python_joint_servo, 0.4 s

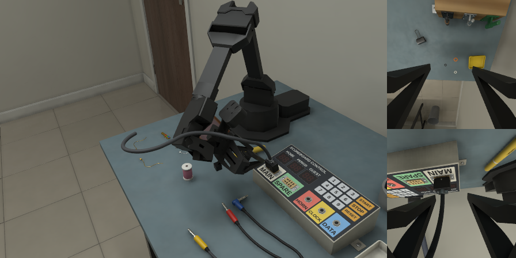R joints 31 24 101 32 107 -148, 245 -238 104, -87 7 -50, -9 -100 3, 50. L joints 1 -4 99 -1 85 1, 396 470 201, -1 2 -100, 0 100 2, 66. Camera 639 284 618, -34 -76 -55, -88 46 -9
right.servo_j([0.543, 0.420, 1.764, 0.556, 1.867, -2.587])
right.gripper.move(0.050)
left.servo_j([0.010, -0.068, 1.729, -0.018, 1.490, 0.015])
left.gripper.move(0.066)

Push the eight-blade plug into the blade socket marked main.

right.servo_j([0.290, 0.057, 2.043, 0.390, 1.648, -2.496])
